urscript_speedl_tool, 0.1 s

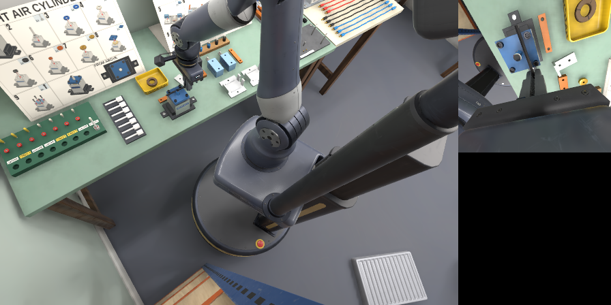R -48 722 555, -1 100 0, -58 0 81, 5. Base. Camera 1608, 12 91 39, 99 -13 0

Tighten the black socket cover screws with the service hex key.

speedl(in_tool([0.000, 0.000, 0.000, 0.00, 0.00, 0.00]), a=5)
rq_move(255)
set_base([0.000, 0.000, 0.00])
